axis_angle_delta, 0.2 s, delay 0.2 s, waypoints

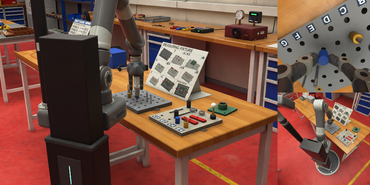R 501 29 74, -1 -1 -100, 88 48 -1, 16, tips 0 -21 176, 30 96 176, 0 18 178, -30 95 176. Base. Camera -1105 -778 674, 85 42 -32, 44 -90 -3

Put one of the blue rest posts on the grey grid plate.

position: 0.0 -0.1 -0.2; rotation: 0.59 -0.80 0.11 0.4; gripper: 0.2; thumb: 0.0 1.4 -0.6; index: 0.0 0.0 0.0; middle: 0.0 -2.4 -1.0; ring: 0.0 0.0 0.0
base: 0.0 0.0 0.0
